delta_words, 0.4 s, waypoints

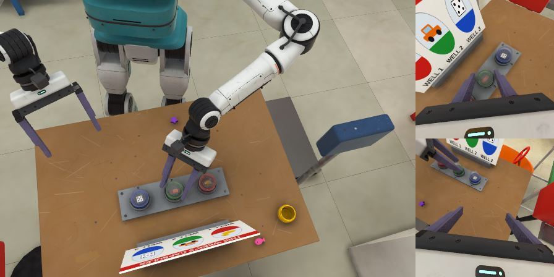R -288 785 345, 32 84 -45, -82 0 -58, 128. L -16 868 239, -26 84 -48, -88 0 48, 57. Base. Camera 925, 8 91 41, 100 -9 0

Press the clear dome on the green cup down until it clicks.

R right 1 tipaway 0 L left 1 up 26 near 2 tipaway 0 B500500500
